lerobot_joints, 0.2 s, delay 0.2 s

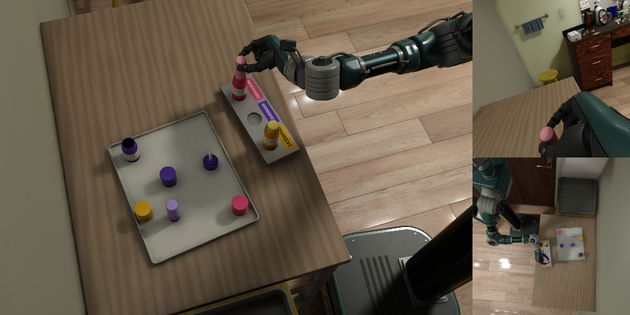R joints -13 30 -3 112 -32 -75 143, 464 -417 980, 79 -21 -57, -26 -97 0, 10, tips 15 30 124, 16 65 125, 6 45 63, -10 42 56, -22 42 51. Torso joints 860. Camera 614 297 1896, -9 -45 -89, -99 16 2
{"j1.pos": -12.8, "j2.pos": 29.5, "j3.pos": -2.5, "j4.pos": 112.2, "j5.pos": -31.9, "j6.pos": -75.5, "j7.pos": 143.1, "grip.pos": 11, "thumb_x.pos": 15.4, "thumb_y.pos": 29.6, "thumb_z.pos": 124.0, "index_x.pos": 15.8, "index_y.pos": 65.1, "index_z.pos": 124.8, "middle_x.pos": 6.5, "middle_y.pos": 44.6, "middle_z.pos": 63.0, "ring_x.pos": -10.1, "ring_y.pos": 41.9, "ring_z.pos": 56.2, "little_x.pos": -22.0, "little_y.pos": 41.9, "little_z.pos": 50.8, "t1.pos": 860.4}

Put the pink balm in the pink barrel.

{"j1.pos": -12.8, "j2.pos": 29.0, "j3.pos": -2.8, "j4.pos": 110.8, "j5.pos": -32.6, "j6.pos": -74.3, "j7.pos": 143.9, "grip.pos": 0, "thumb_x.pos": 16.2, "thumb_y.pos": 43.7, "thumb_z.pos": 120.1, "index_x.pos": 17.5, "index_y.pos": 52.5, "index_z.pos": 121.5, "middle_x.pos": 6.5, "middle_y.pos": 44.7, "middle_z.pos": 62.9, "ring_x.pos": -10.5, "ring_y.pos": 41.4, "ring_z.pos": 56.9, "little_x.pos": -21.6, "little_y.pos": 41.9, "little_z.pos": 50.6, "t1.pos": 860.4}
